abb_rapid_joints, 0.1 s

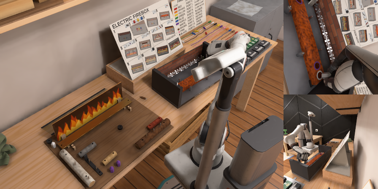R joints 56 32 80 29 67 -143, 560 -505 102, 25 -34 -91, 80 60 0, 5, tips 22 47 177, 23 82 178, 9 64 89, -14 61 79, -31 60 72. Torso joints 411. Base. Camera -446 726 1199, 61 -40 -68, -54 -84 0
MoveAbsJ [56.4,31.6,79.7,29.2,66.8,-143.1], vmax, fine, tool0;
g_MoveTo 4.8;
Set_thumb [22.1,47.1,176.7];
Set_index [23.0,82.4,178.4];
Set_middle [9.4,64.0,88.8];
Set_ring [-14.1,60.9,79.3];
Set_little [-31.4,59.8,72.2];
Set_torso [410.5];
Set_base [0.0,0.0,0.0];

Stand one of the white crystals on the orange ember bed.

MoveAbsJ [56.4,31.8,80.5,30.0,65.9,-143.7], vmax, fine, tool0;
g_MoveTo 0.5;
Set_thumb [23.5,57.2,174.3];
Set_index [23.9,72.8,175.3];
Set_middle [9.3,63.9,89.4];
Set_ring [-14.3,60.8,79.3];
Set_little [-30.9,59.7,72.2];
Set_base [-0.1,0.1,0.0];
